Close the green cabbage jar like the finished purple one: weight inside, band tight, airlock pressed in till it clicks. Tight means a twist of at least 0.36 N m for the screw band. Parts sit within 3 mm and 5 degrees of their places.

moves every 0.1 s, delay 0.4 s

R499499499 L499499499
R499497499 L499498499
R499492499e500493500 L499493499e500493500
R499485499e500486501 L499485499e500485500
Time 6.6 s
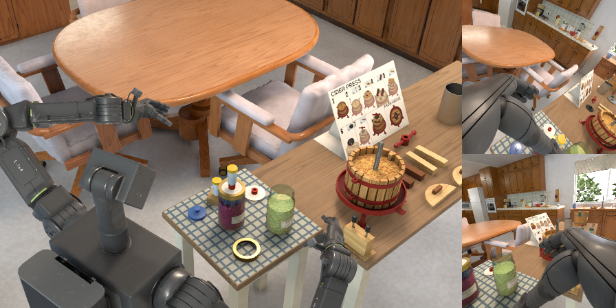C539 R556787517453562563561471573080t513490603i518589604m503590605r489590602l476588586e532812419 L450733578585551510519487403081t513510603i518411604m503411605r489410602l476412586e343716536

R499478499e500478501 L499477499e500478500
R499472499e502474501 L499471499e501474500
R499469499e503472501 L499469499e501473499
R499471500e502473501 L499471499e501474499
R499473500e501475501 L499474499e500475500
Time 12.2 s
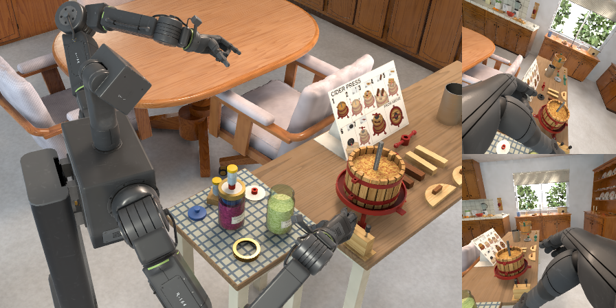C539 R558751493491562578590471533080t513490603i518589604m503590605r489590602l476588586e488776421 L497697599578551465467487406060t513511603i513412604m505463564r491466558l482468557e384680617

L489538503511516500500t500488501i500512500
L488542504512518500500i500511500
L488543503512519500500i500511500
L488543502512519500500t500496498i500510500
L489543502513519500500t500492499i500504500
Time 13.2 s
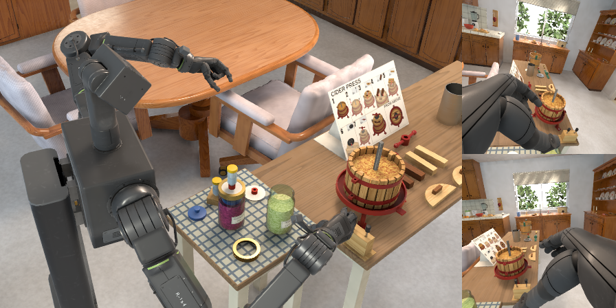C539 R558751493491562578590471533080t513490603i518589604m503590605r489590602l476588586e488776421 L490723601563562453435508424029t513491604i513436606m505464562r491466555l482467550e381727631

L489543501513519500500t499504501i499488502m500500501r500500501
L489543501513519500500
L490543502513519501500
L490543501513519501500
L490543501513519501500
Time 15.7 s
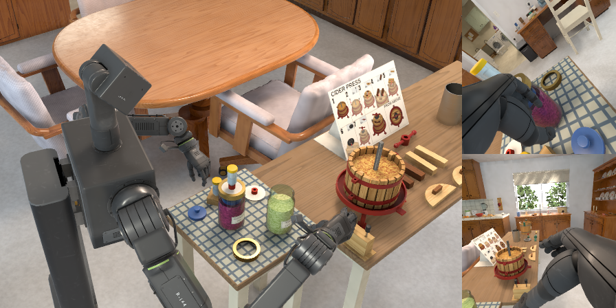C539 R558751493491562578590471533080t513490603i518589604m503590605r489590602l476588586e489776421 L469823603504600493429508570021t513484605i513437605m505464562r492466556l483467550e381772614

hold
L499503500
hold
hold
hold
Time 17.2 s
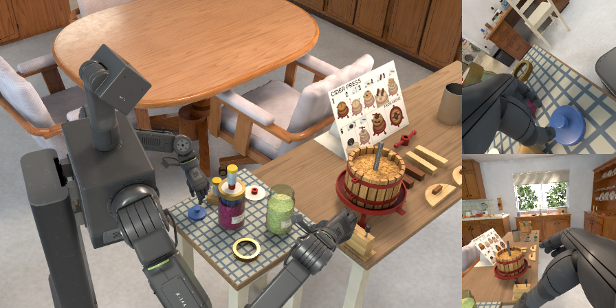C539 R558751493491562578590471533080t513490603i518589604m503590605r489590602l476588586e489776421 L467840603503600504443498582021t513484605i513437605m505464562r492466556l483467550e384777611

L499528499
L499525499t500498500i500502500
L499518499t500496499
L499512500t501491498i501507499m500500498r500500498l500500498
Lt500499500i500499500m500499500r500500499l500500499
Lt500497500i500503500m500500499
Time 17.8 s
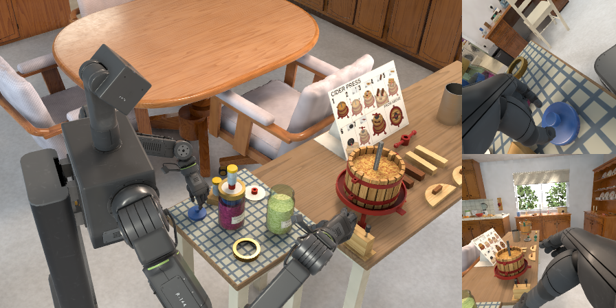C539 R558751493491562578590471533080t513490603i518589604m503590605r489590602l476588586e489776421 L467848603503600504443498582020t513483605i513437605m505464562r492466556l483467550e386780608

Lt499504501i499499501m500500501r500500501l500500501
Lt500500501
Lt500497500i500504500
Lt500495500i500505500
Lt500495500i500505500
Lt500496500i500505500
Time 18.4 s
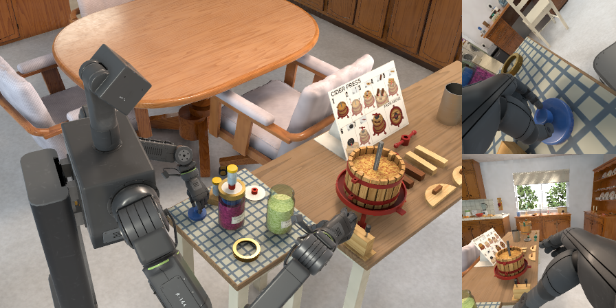C539 R558751493491562578590471533080t513490603i518589604m503590605r489590602l476588586e489776421 L467852603503600504443498582016t513480604i513440605m505464562r492466555l482467550e387781607

Lt500501500i500502500
Lt500496499i500505499l500500499
Lt500491497i501510497m500500498r500500498l500500498
Lt501488496i502511496m500500497l501500498
Lt501489497r500500497l501500498
Lt501488497i502511497m500500497l501499498
Lt501489497r500500498
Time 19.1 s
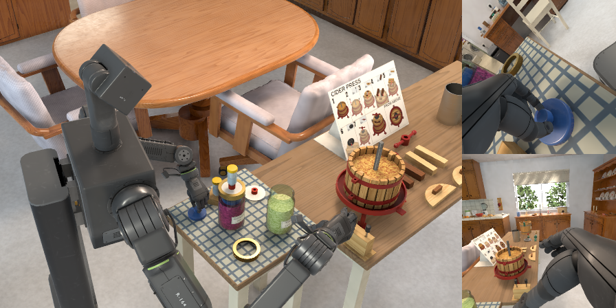C539 R558751493491562578590471533080t513490603i518589604m503590605r489590602l476588586e489776421 L467852603503600505443498582008t513475604i513446605m505463562r492466555l482467549e387781607

Lm500500497r500500498l500500498
hold
L499497500m500500497r500500498l500500498
L499482500
L499465500m500500498r500500498l500499498
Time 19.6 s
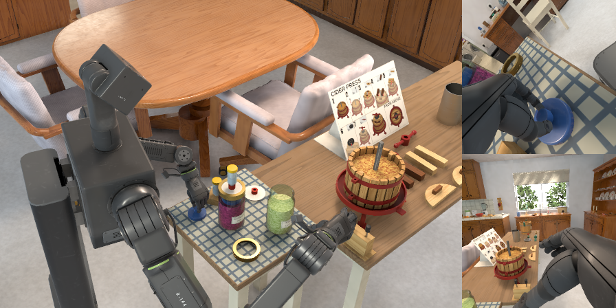C539 R558751493491562578590471533080t513490603i518589604m503590605r489590602l476588586e489776421 L467852603503600504443498582007t513475604i513446605m505463557r492466551l483467546e387781607

L500449501500499499500
L502442503500497500500
L510442510500494500500m500499499r500499499l500499499
L519447519499491500500
L528454527499489500500
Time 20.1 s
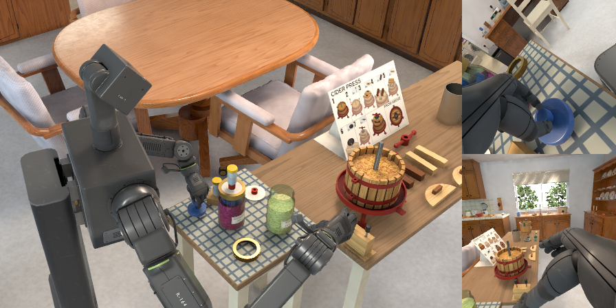C539 R558751493491562578590471533080t513490603i518589604m503590605r489590602l476588586e489776421 L467842604503600505442498582007t513475604i513446605m505463554r492466549l482466544e384777611

L534459531499488500500
L540464531500488500500r499499499e534492513
L544467529500488500500e539491513
L548471525500488499500e544489512
L552473521500488499500e548492508
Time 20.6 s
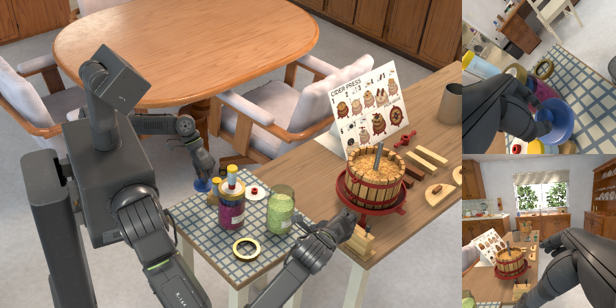C539 R558751493491562578590471533080t513490603i518589604m503590605r489590602l476588586e489776421 L476819613502600505432498573008t513475604i513446605m505462553r492466548l482465543e388770618

L555476513501488499500e551491505
L558478504501488499500e553493500
L558481492501488499500
L557484482500488499500
L553488471500488499500
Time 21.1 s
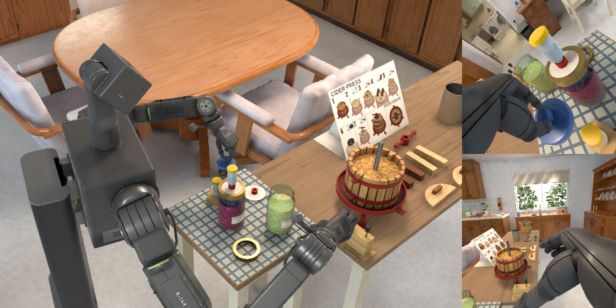C539 R558751493491562578590471533080t513490603i518589604m503590605r489590602l476588586e488776421 L497807624501600504420498559008t513475604i513446605m505462553r491465547l482465543e407766623

L549492462500488499500
L542496454501489499500
L537499450501489499500
L530502448500489499500
L525504450500490499500
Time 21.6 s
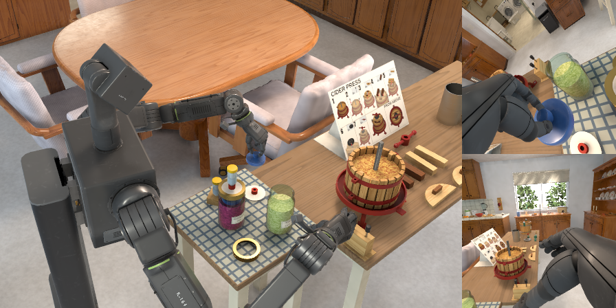C539 R558751493491562578590471533080t513490603i518589604m503590605r489590602l476588586e488776421 L523800617500600504410498543008t513475604i513446605m505462553r491465547l482465543e429766618

L518509456500492499500
L513511465500495499500
L506509478500497500500
hold
hold
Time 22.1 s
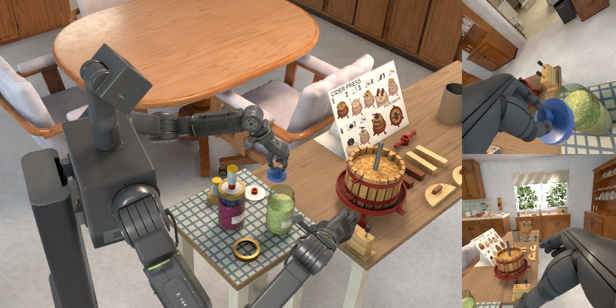C539 R558751493491562578590471533080t513490603i518589604m503590605r489590602l476588586e488776421 L537802596500600505404499529008t513475604i513446605m505462553r491465547l482465543e442770608

Lt502489497r500499500
hold
hold
hold
hold
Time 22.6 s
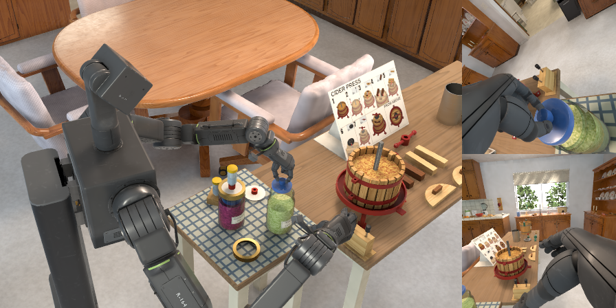C539 R558751493491562578590471533080t513490603i518589604m503590605r489590602l476588586e488776421 L539804590500600505403498526008t513475604i513446605m505462553r491465547l482465543e444772605

hold
L498499501
hold
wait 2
L500506499501500498500
L501513499
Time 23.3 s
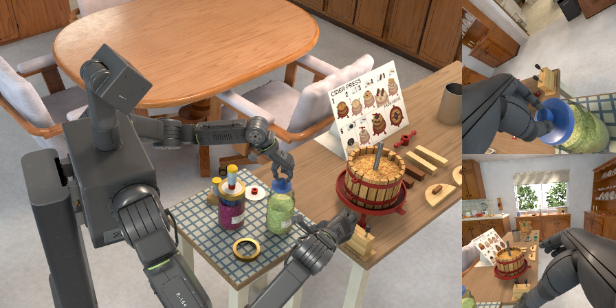C539 R558751493491562578590471533080t513490603i518589604m503590605r489590602l476588586e488776421 L539804590500600505404498526008t513475604i513446605m505462553r491464547l482465543e444772605

L501520499501500498500
L500522500
L498525500
L498525500
L498524500
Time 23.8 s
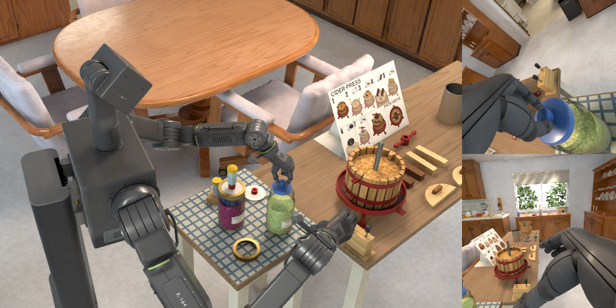C539 R558751493491562578590471533080t513490603i518589604m503590605r489590602l476588586e488776421 L540808590501600506403500526008t513475604i513446605m505462553r491464547l482465543e443773604

L499520499
L499515500
L499510500
hold
hold
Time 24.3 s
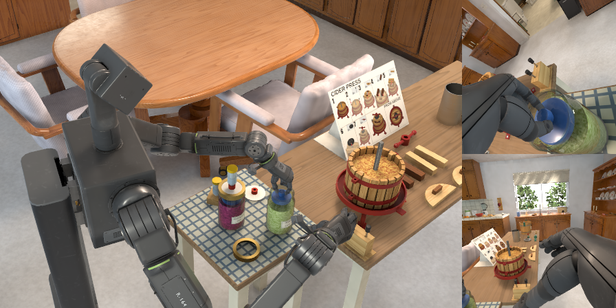C539 R558751493491562578590471533080t513490603i518589604m503590605r489590602l476588586e488776421 L540820590502600506404500526008t513475604i513446605m505462553r491464547l482465543e443776602

hold
L498499500t501492498i501509498
Lt500497499i500503499
Lt500501500i500499500
L499499500t500501500i500499500
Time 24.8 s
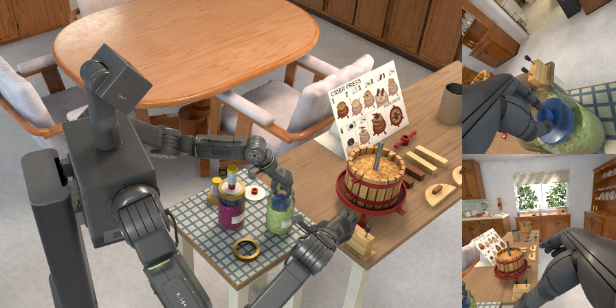C539 R558751493491562578590471533080t513490603i518589604m503590605r489590602l476588586e488776421 L540822590502600506403500526008t514475604i513446605m505462553r491464547l482465543e443777601

Lt500502500i500498500
Lt500502500i500498500
Lt500503500i500498500
Li500498500m500501502r500500501l500500501
Lm500500505r500501504l501502502
Lm500500505r500501503l500502504
Lm500500505r500501505l500501502
L499495501t500501500m500500502r500500503l500500502
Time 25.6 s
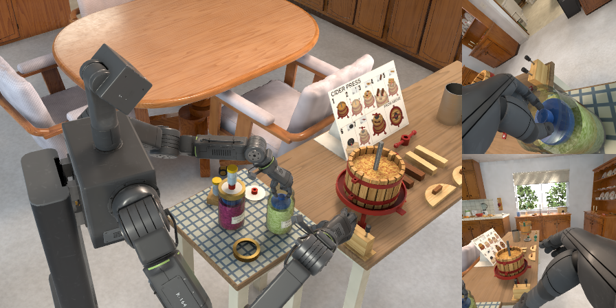C539 R558751493491562578590471533080t513490603i518589604m503590605r489590602l476588586e488776421 L540822590502600506403500526014t513478604i513442606m505462553r491464547l482465543e442777601

L499489501t499501500m500500502r500500503l500499503
L498475501500499500500m500500502
L497464503499497499500t500503500i500498500l500500501
L491460515496492498500t500505500i500495500m500500502r500500501l501500501
L485466529493487497500
